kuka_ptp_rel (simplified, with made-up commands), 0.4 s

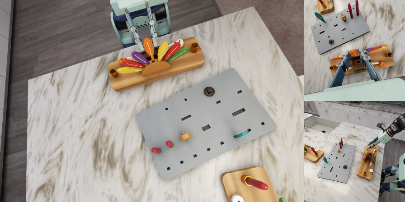R joints 108 24 125 138 -47 34 45, 429 39 234, 49 4 -87, 8 -100 0, 33. Torso joints 437. Camera 811 76 700, -33 -11 -94, 16 97 -17

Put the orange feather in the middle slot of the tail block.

PTP_REL {A1 0.27, A2 -1.50, A3 -0.62, A4 1.09, A5 -1.18, A6 -2.39, A7 1.20}
GRIP(27.3)
